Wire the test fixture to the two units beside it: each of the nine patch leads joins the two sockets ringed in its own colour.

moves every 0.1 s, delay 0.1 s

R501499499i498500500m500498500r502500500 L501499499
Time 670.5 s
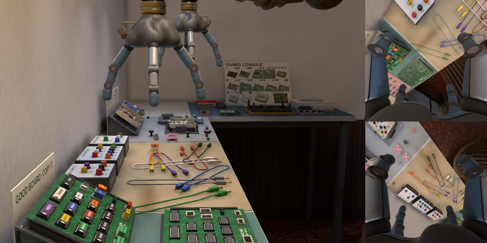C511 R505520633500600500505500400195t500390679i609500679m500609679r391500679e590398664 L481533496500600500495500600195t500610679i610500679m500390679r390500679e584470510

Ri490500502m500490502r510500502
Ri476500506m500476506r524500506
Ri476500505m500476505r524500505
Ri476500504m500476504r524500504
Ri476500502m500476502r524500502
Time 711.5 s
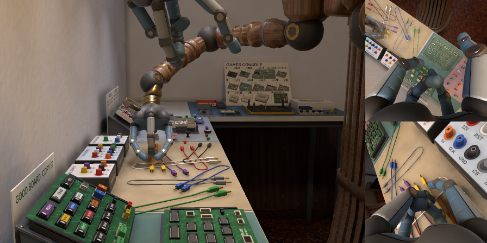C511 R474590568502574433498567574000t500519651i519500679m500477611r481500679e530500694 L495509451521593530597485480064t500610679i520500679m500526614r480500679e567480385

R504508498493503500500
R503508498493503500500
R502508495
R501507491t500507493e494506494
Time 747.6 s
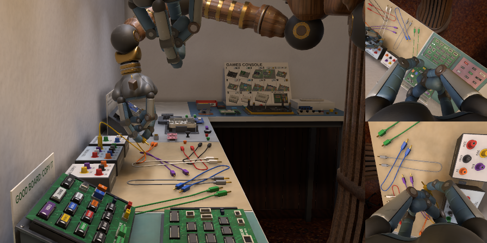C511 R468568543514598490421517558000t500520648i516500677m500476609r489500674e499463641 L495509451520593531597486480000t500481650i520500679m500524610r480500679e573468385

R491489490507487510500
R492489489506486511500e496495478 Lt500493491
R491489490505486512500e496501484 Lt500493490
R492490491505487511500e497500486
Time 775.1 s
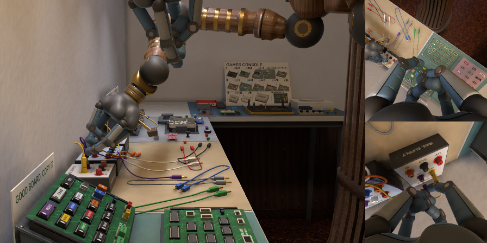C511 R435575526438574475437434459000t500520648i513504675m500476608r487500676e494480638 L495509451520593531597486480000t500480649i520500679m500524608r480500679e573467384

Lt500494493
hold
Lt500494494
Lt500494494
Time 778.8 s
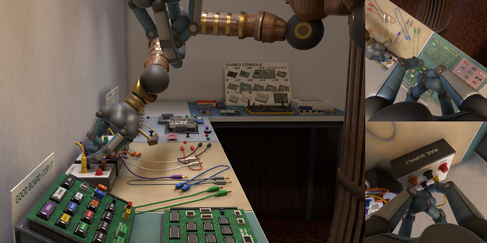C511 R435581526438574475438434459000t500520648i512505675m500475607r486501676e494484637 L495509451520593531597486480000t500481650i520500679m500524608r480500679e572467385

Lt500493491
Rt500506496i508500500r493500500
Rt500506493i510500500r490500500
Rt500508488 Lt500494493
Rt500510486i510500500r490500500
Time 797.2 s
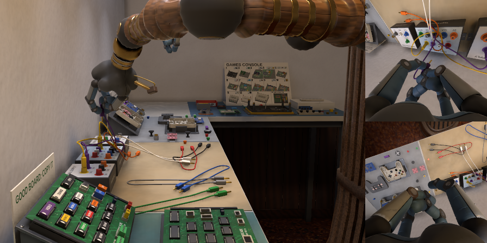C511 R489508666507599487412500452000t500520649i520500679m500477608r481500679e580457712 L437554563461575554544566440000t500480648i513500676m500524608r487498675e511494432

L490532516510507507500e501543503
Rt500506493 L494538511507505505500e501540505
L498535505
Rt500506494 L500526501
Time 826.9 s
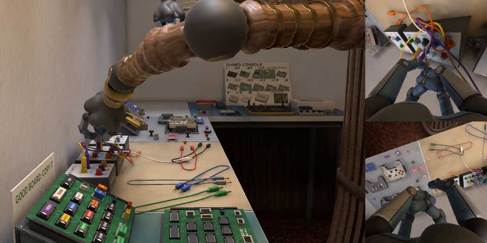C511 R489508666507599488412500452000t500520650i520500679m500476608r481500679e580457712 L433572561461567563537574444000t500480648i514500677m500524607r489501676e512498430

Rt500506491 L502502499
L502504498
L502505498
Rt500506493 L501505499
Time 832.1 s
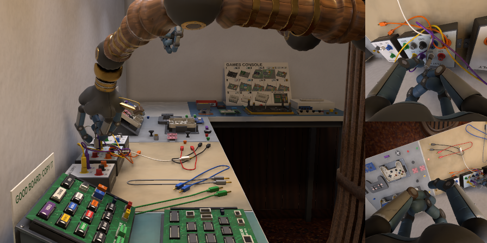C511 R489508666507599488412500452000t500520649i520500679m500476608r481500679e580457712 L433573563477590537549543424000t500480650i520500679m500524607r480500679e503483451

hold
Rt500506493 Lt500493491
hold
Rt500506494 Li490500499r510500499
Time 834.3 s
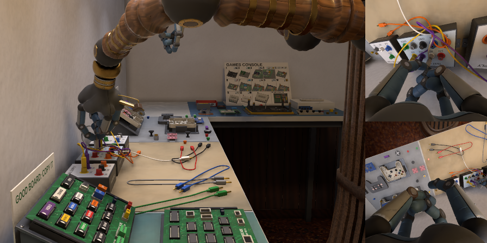C511 R489508666507599488412500452000t500520648i520500679m500476607r481500679e580457712 L433573563477591536549542424000t500480647i510500675m500524607r490500675e503482452

hold
Rt500506494 L502505498
Rt500506495 L502511497
L503517497t500494494e498509503
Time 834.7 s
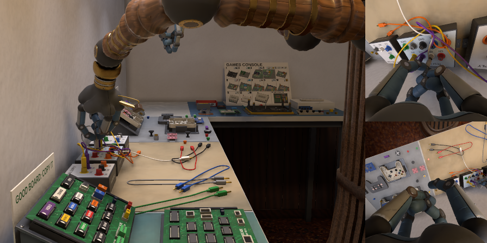C511 R489508666507599488412500452000t500520650i520500679m500476607r481500679e580457712 L433574563477590536549543424000t500480647i510497674m500524607r490497674e503483451

Rt500506494 L502522497r518503487
L502524498t500494494r519504487
Rt500506491 L502526497t500494495
L502529498t500494496
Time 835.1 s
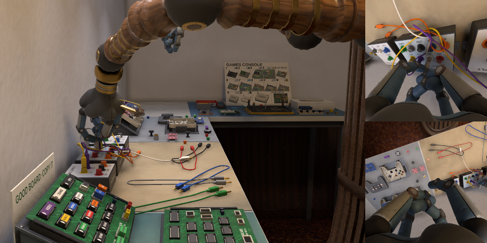C511 R490508666507599488412500452000t500520649i520500679m500476608r481500679e579457712 L433576562476590537549544425000t500480648i510493672m500525607r490493672e503485450

L502531498498500498500t500494495r519507489
Rt500506493
R498501500 L498501500500500500500
Rt500506494
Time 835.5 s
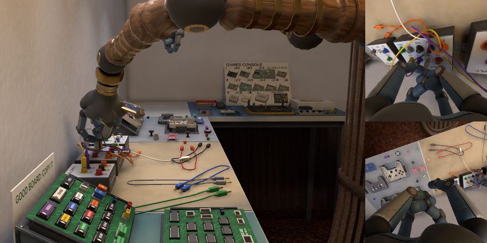C511 R489509666507599488412500452000t500520648i520500679m500476607r481500679e579457712 L433576561475589538548545425000t500480649i511493673m500523607r490493673e503485449

Rt500506494 Lt500494492
R504496498t500506495 Lt500494492
Lt500494493
hold
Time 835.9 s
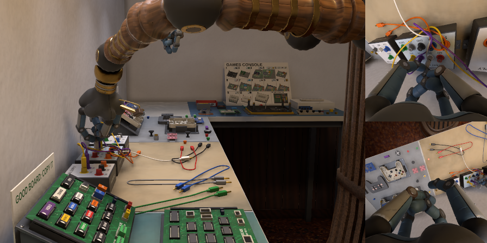C511 R489508666507599488412500452000t500520651i520500679m500476608r481500679e580457712 L433575562475589538548545425000t500480649i511496673m500524607r490496673e503485449

Rt500506491 L501505498t500494494
L501504498e499500503
L502503498e499499503
Rt500506493 L502502499
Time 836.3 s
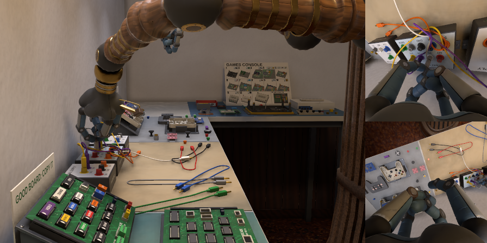C511 R489508666507599487412500452000t500520648i520500679m500476607r481500679e580457712 L433575562475589538548545425000t500480650i511496673m500524608r490496673e503484449

L501501499
Rt500506494
Rt500506494 L501500498t500494492i506500500r493500500
Rt500506495 Lt500494493i510499501r490499501
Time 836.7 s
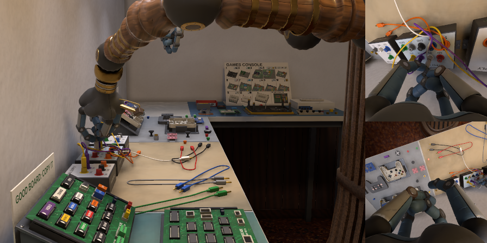C511 R489508666507599487412500452000t500520650i520500679m500476607r481500679e580457712 L433575562475589538548545425000t500480650i511497674m500524607r490497674e503484449

Rt500506494 Li510499500
L501500499i510500500r490499500
Rt500506491 Lt500494494i506502503r494502503
Rt500506491 Lt500494492i500503504r498503504
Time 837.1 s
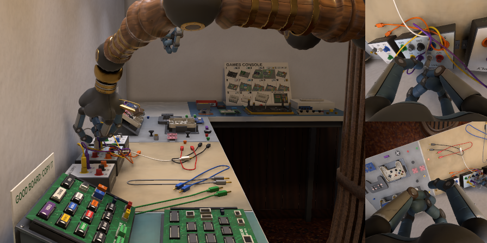C511 R489508666507599488412500452000t500520650i520500679m500477608r481500679e580457712 L433575562475589537549545425000t500480650i522497674m500524608r479496674e503484449

Lt500494491i495503502r504503502
Li496502502r503502502
Lt500494493i499501502
Rt500506494 Lr500501502
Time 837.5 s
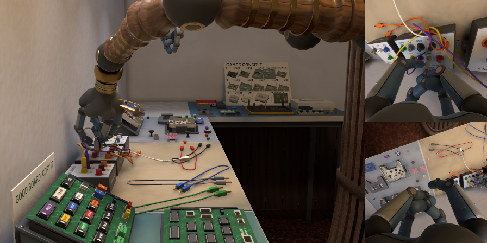C511 R489508666507599488412500452000t500520649i520500679m500476607r481500679e580457712 L433575562475589537549545425000t500480648i520500679m500524607r480500679e503484450

Rt500506495 Lt500494494
Lt500494494
Rt500506494 Lt500494495
hold
Rt500506491 Lt500494494
Lt500494492
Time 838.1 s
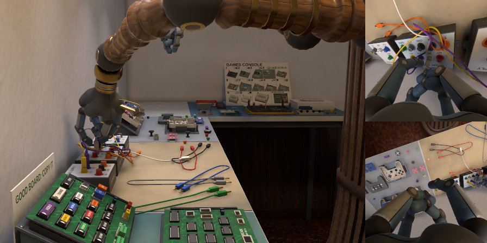C511 R489508666507599488412500452000t500520649i520500679m500476608r481500679e580457712 L433575562475589537549545425000t500480650i520500679m500523608r480500679e503484450

L501500499t500494491
Rt500506493
hold
Rt500506494 Lt500494494
Rt500506494
R502504495501498499500t500506495 L504497495t500494495
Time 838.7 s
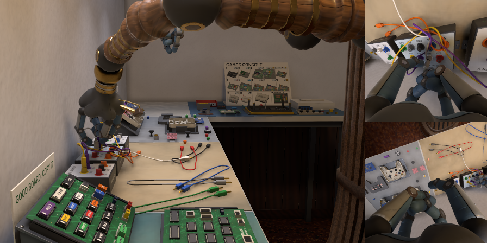C511 R489508666507599488412500452000t500520650i520500679m500476607r481500679e580457712 L433576562475589537548545425000t500480649i520500679m500524607r480500679e503484450

R502513489503495497500 L509492488499500499500
R503522483504492496500 L513485481496500497500t500494494
R504529478506489495500t500506491e474505494 L516477475492500495500i499500500e504476495
R505533476507487494500e468504492 L520472471492498493500t500494491e507472495
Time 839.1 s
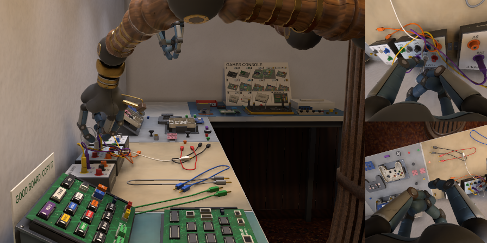C511 R490518660514599495419509442000t500520650i520500679m500477608r481500679e573459711 L438570554479592532550538422000t500480650i520500679m500524608r480500679e505477445

R505536474508486494500e464506490 L521472466493496492500e510474488
R505537473508486494500t500506493e462507488 L522474463495494492500e513479484
R505536472508486495500e461508486 L522474461496493492500t500494493e515481480
R505535472509485495500t500506494e460509484 L522475461497493492500e516482479
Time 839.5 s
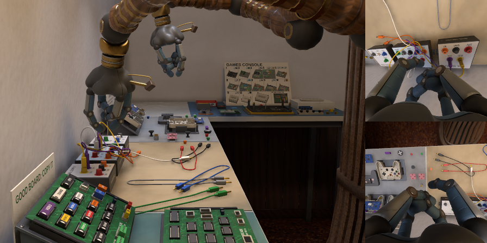C511 R492533651523597509433522429000t500520648i520500679m500476607r481500679e562460708 L446560541486596523559527424000t500480648i520500679m500524607r480500679e510468440

R506535472509485496500t500506494e458510481 L522476461498493492500t500494494e518483479
R506535473509486496500t500506495e458511479 L522476461498492492500t500494494e519485478
R506535474509486497500t500506494e458511476 L522476460498492492500t500494495e520486478
R506534473509485498500 L522477460499492492500e519500474
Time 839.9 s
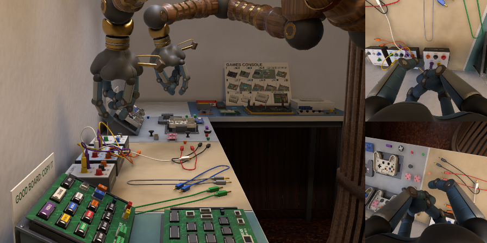C511 R494551638525592530454539420000t500520651i520500679m500476608r481500679e540465698 L456548521495598519571517432000t500480650i520500679m500524607r480500679e522458426

R507533473510485498500t500506491e457510469 L522477460499492493500e520507471
R507532472510486498500t500506491e457498460 L522477460499492493500t500494491e522500474
R507531473509486499500e458498457 L522477460500491492500e524493478
R507531474509485499500e460511458 L523477460500491492500t500494491e523503475
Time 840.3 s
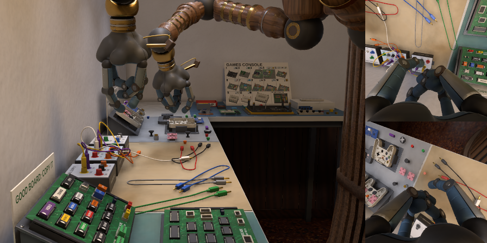C511 R496564629520586547472551419000t500520648i520500679m500476607r481500679e526466686 L464539506501598518580510440000t500480649i520500679m500524608r480500679e530458416

R507533474509485500500e461522458 L523476460500492493500e523510474
R507535475509486500500t500506494e463522454 L522477460501492493500t500494494e525504477
R507537477509487500500t500506494e465512446 L522477460501491492500e526497481
R506534482506489501500t500506495e473512454 L522478460501491492500t500494495e528494483
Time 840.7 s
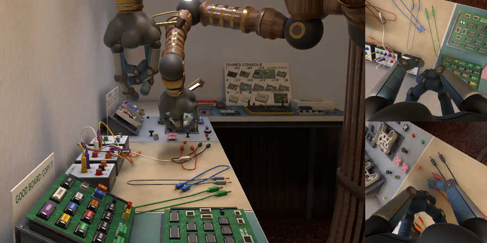C511 R498579618509578562490563423000t500520649i520500679m500476607r481500679e508473667 L474529488509598519587502451000t500480649i520500679m500524607r480500679e543458404

R504527489503493501500e484517472 L522477460501491493500t500494495e529494484
R503518496501497501500 L523476461501491493500e526507482
R501509500500499500500t500506491 L523476462502491493500t500494493e524515481
L522478462502491493500t500494491e525508484
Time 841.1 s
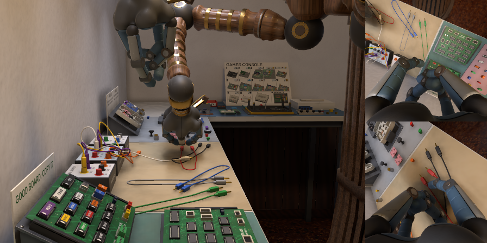C511 R499590614503574567497567426000t500520650i520500679m500476608r481500679e499479652 L485518468516596524594493466000t500480651i520500679m500523608r480500679e560458393

R501500500 L520479463502491494500t500494491e525499489
Rt500506493 L519481466502491494500e524496492
L518482470502492495500e521496494
Rt500506494 L513487480501495496500
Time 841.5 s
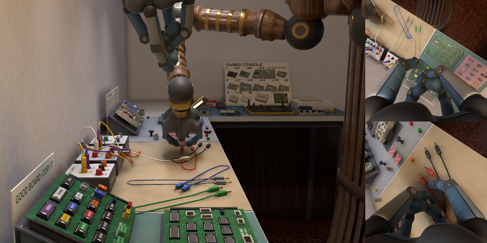C511 R499590614503574567497567426000t500520648i520500679m500476607r481500679e500479652 L493510453520593530597487478000t500480648i520500679m500524607r480500679e574457388

Rt500506494 Lt500494494
Rt500506495 L501499501t500494494
Rt500506494 Lt500494495
hold
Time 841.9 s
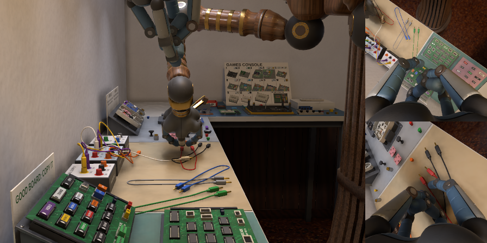C511 R499590614503574567497567426000t500520650i520500679m500476608r481500679e500479653 L494509451521593530597485480000t500480650i520500679m500524607r480500679e575456387

R501499501t500506491
Rt500506491 Lt500493491
R501499502 L502498503
R500500502 Lt500494491
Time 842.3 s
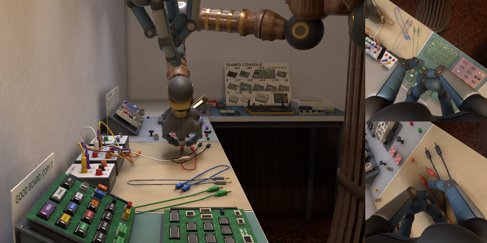C511 R499590614503574567497567426000t500520648i520500679m500476607r481500679e500479653 L495509451521593530597485480000t500480649i520500679m500524607r480500679e575456387

R500500502
Rt500506494 Lt500494493
Rt500506495 Lt500494494
R501500501 Lt500494495
R500503505503501501500t500506494 Lt500494495
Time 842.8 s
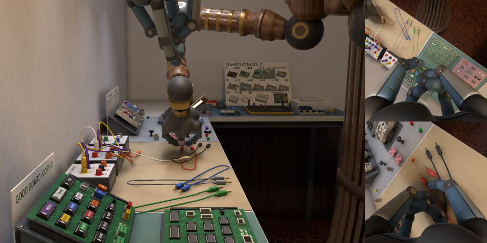C511 R499590614503574567497567426000t500520650i520500679m500476607r481500679e500479653 L495508451521593530597485480000t500480650i520500679m500524607r480500679e575456387

R499507509506502500500 Lt500494494
R499508511507503500500t500506491
R499508511506503500500 Lt500494491
R500508509 Lt500494491
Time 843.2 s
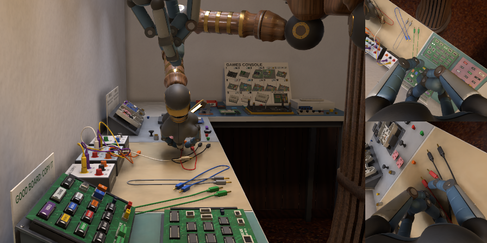C511 R498593618506568573494574433000t500520648i520500679m500476607r481500679e498483650 L494509451521593530597485480000t500480650i520500679m500524608r480500679e575456387

R501507507501500500500t500506493
R501504508
R501502509t500506494
R501501507t500506494 Lt500494494
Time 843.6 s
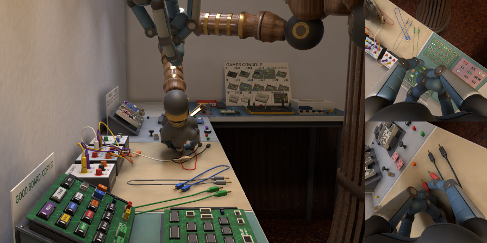C511 R498596622506567574494574433000t500520649i520500679m500476607r481500679e498484651 L495508451521593530597485480000t500480648i520500679m500524607r480500679e575456387

R501501504t500506495 Lt500494495
Ri500499500
Rt500506494 Lt500494494
Rt500506491r499500500
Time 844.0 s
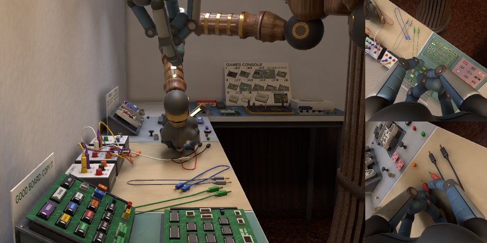C511 R498596622506567574494574433000t500520650i520500679m500477608r481500679e499484652 L495508451521593530597485480000t500480650i520500679m500524607r480500679e575456387

Ri500500501 Lt500494491
Rr498501501
Rt500506493i500501501r497501501
Ri501502500 Lt500494493
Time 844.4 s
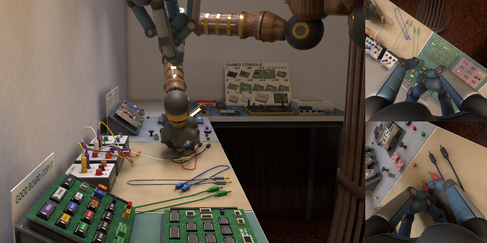C511 R498596622506567574494574433000t500520648i519499679m500476607r480500679e499484652 L495508451521593530597485480000t500480648i520500679m500524607r480500679e575456387

R501501501t500506494i502502500
Rt500506494i502503499 Lt500494494
Rt500506495i503503500r499502501 Lt500494494
Lt500494495
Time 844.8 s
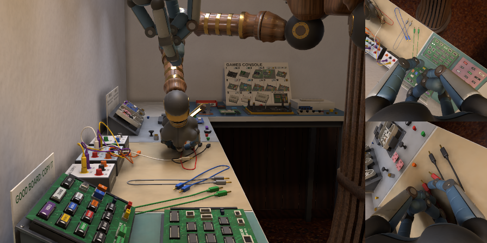C511 R498596622506567574494574433000t500520650i520500678m500476607r480500679e499484652 L495508451521593530597485480000t500480649i520500679m500524607r480500679e575456387

Ri503503501r500503501
hold
Lt500494491
hold
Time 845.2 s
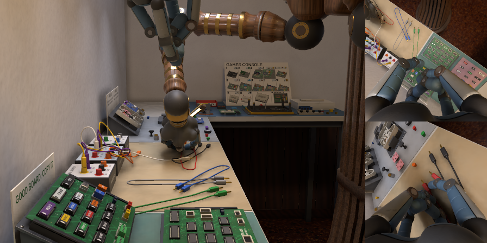C511 R498596622506567574494574434000t500520650i520501678m500477607r480500679e499484652 L495508451521593530597485480000t500480648i520500679m500524607r480500679e575456387

Rt500506492i486499496r516500493
Ri482499491r520500488 Lt500494493
Rt500506493i484500491r517500490
Ri488500492r512500492 Lt500494494
Lt500494494
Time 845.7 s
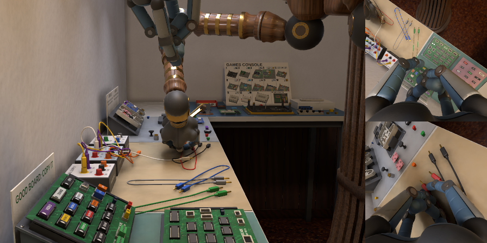C511 R498596622506567574494574433000t500520650i515500676m500476607r488500676e499484652 L494508451521593530597485480000t500480649i520500679m500524607r480500679e575456387

Rt500506494 Lt500494495
Rt500506492 Lt500494494
Rt500506491
Lt500494491
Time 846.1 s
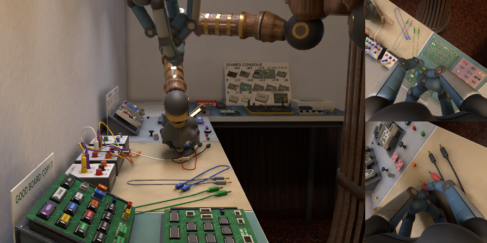C511 R498596622506567574494574433000t500520649i515500676m500476607r488500676e499484652 L495508451521593530597485480000t500480650i520500679m500524608r480500679e575456387

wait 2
Lt500494493
hold
R501496500500501500500 Lt500494494
R502487499499501500500e501490500 Lt500494494
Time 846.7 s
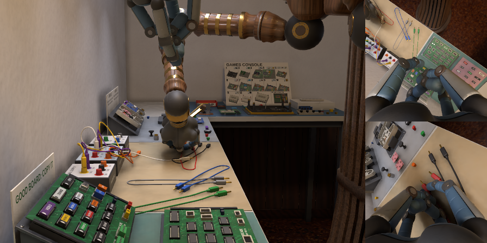C511 R498596622506567574494574433000t500520649i515500676m500475607r488500676e499484652 L494508451521593530597485480000t500480649i520500679m500524607r480500679e575456387

R503477497498502501500e503481502 Lt500494495
R505468494497503501500 Lt500494494
R506461491495505500500
R507458489494506500500 Lt500494491
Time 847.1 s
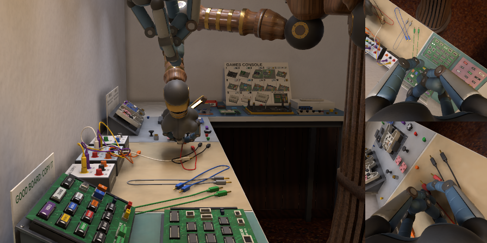C511 R499587620507569572492572432000t500520648i515500676m500476607r488500676e500477654 L494509451521593530597485480000t500480651i520500679m500524608r480500679e575456387

R508458488493507501500e512473511
R508459486492508501500e513473511
R509459485491509501500e515474513 Lt500494493
R509460484491510502500e516476514
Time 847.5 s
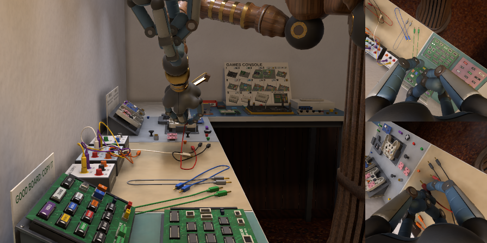C511 R503567613514578562482563424000t500520648i515500676m500476607r488500676e508461661 L495508451521593530597485480000t500480648i520500679m500524607r480500679e575456387

R510461484491510503500e516479514 Lt500494494
R510463483490511503500e517481514 Lt500494494
R509464483489512503500e518483516 Lt500494495
R509467483489513503500e514498519 Lt500494494
